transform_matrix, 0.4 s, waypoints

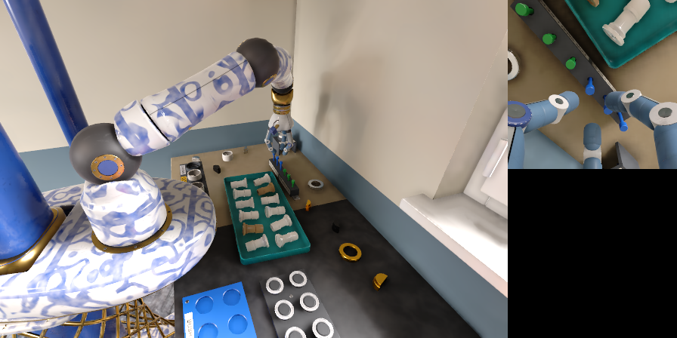R 477 409 903, 0 0 -100, -50 87 0, 30, tips 0 -23 147, 19 11 147, -20 11 146. Base. Camera 271 -433 1354, 10 84 -53, 99 -14 -3
matrix: -0.869 -0.496 0.004 0.477 -0.496 0.869 0.004 0.409 -0.005 0.002 -1.000 0.903; gripper: 0.030; thumb: 0.000 -0.023 0.147; index: 0.019 0.011 0.147; middle: -0.020 0.011 0.146
base: 0.000 0.000 0.000

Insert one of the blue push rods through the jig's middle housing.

matrix: -0.868 -0.497 0.006 0.480 -0.497 0.868 0.005 0.409 -0.007 0.001 -1.000 0.852; index: 0.020 0.012 0.147; middle: -0.020 0.011 0.147
